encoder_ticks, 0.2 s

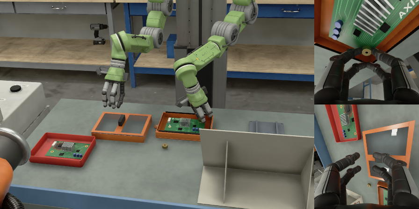R joints 11 -26 59 80 32 -103 -152, 535 -289 137, 46 -10 -88, -88 10 -46, 29, tips 19 -23 147, 18 22 146, -18 22 146, -18 -22 146. L joints -26 -9 70 26 37 -132 104, 435 75 44, -18 29 -94, -85 -52 0, 15, tips 19 15 146, 18 -16 146, -18 -6 142, -18 5 143. Torso joints 808. Base. Camera 1821 212 917, -84 -20 -50, -21 98 -5
2173,1755,2724,2953,2408,876,320,29,19,-23,147,18,22,146,-18,22,146,-18,-22,146,1752,1946,2848,2349,2473,549,3236,15,19,15,146,18,-16,146,-18,-6,142,-18,5,143,808,0,0,2048

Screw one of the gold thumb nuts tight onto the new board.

2173,1757,2724,2952,2407,876,320,29,19,-22,147,18,22,146,-18,22,147,-18,-23,147,1718,1887,2821,2474,2379,592,2934,0,18,1,141,18,3,139,-18,2,139,-18,-3,139,808,0,0,2048
